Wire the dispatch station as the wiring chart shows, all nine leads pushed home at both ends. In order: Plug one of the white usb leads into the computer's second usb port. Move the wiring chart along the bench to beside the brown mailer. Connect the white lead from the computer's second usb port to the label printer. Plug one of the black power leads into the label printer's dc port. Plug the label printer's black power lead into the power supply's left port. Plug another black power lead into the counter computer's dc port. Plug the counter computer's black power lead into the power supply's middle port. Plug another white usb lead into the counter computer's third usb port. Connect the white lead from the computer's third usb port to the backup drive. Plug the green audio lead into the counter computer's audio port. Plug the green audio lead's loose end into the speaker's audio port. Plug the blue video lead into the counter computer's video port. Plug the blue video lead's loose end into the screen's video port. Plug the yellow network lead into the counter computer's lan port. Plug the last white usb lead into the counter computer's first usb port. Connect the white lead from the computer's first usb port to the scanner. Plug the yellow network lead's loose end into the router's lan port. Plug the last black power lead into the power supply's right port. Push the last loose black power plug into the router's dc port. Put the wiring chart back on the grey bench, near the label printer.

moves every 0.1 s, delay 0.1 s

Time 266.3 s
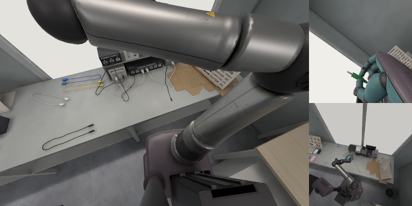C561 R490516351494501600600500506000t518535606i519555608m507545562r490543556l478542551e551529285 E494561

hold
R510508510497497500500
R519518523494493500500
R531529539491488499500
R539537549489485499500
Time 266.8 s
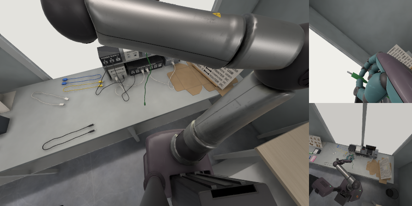C561 R494520356489506599599500511000t518535606i519555608m507545562r490543556l478542551e557532290 E494561

R543541555487483498500
R545543557487482497500
R546544558487482496500
R546545558487482496500t500506497
R545545558487482495500t501508496i502492495
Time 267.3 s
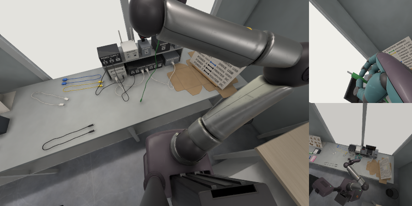C561 R510539380466525591594500535000t518535606i519555608m507545562r490543556l478542551e582549301 E494561

R544545558487482495500t500509496i502490494
R544546558487482494500t501511495i503489493
R543547557488483493500t501512494i502488492
R539552555488485493500t501513493i503487491e528549509
R534558551488487492500e521545511
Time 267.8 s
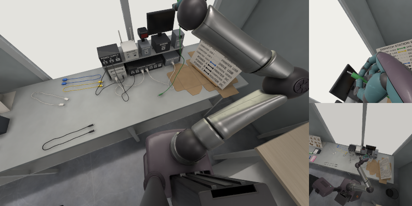C561 R524555400451541577584500554000t518536606i519555608m507545562r490543556l478542551e598570304 E494561

R524565544488491492500e513537513
R515572536488495491500e506528514
R505577526488500491500e499518516
R498580519489504492500e494513519
R492582513489507492500e490510523
